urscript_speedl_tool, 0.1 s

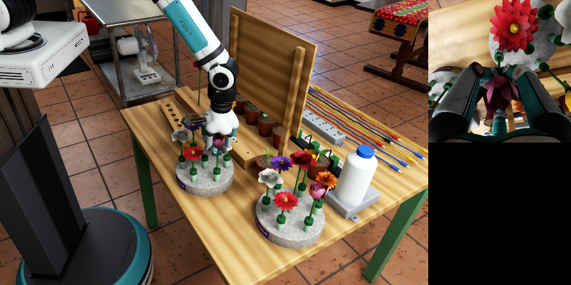R 17 610 748, -4 100 1, 60 2 80, 0, tips 0 -9 144, 8 -3 144, 4 6 144, -4 6 143, -8 -3 143. Base. Camera 1578, 1 61 79, 100 -1 0

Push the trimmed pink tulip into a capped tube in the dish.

speedl(in_tool([-0.003, 0.006, 0.003, 0.00, 0.00, 0.00]), a=5)
rq_move(255)
set_thumb([0.000, -0.040, 0.030])
set_index([0.060, -0.030, 0.050])
set_middle([0.040, 0.040, 0.040])
set_ring([-0.030, 0.050, 0.030])
set_little([-0.060, -0.020, 0.040])
set_base([0.000, 0.000, 0.00])
